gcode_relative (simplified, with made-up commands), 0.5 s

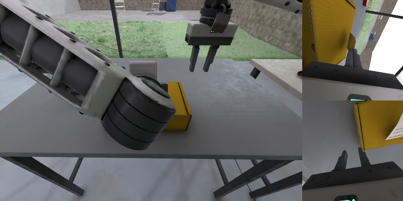R 477 -154 167, 0 0 -100, 0 100 0, 34. L 401 14 157, 91 1 -42, 42 1 91, 0. Base. Head 0 42. Camera 123 0 343, 74 0 -67, 0 -100 0

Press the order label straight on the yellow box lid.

T1 G91 G1 X-0.1 Y114.2 Z-23.5
T2 G91 G1 X-10.2 Y-1.9 Z-42.8 A0.0 B0.0 C0.0 S0.8
